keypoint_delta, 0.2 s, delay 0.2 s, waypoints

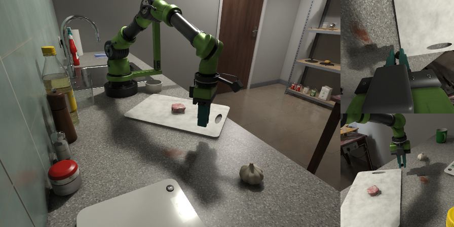R 104 304 533, 0 100 0, 39 0 92, 14. Camera 372, 0 46 89, 100 0 0

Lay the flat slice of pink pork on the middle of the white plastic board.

R488494533512500503484500500
